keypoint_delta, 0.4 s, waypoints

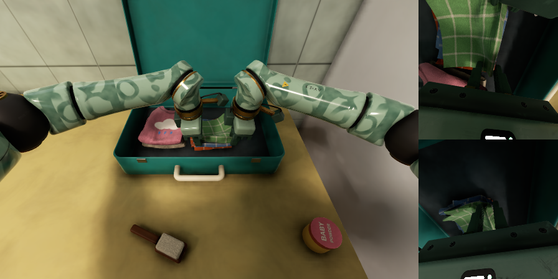R 76 422 385, -11 98 14, 1 14 -99, 20. L -34 421 384, 11 98 14, 2 14 -99, 25. Base. Head 0 48. Camera 1255, 0 74 67, 100 0 0

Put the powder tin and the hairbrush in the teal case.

R499500494501498515501502487 L500500495500501490500498508
